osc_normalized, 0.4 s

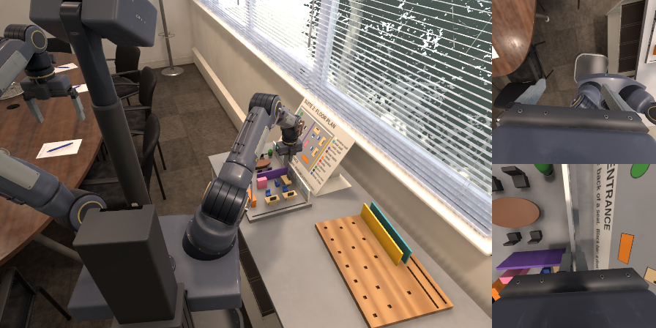R 541 -488 72, 0 0 -100, 25 -97 0, 6. L 277 270 513, 0 0 -100, 0 -100 0, 110. Base. Camera -568 -225 958, 79 -5 -62, -8 -100 -2

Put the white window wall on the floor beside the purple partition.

[0.000, -0.002, -0.003, 0.000, 0.000, 0.000, 0.68, 0.000, 0.000, 0.000, 0.000, 0.000, 0.000, -1.00, 0.000, 0.000, 0.000]
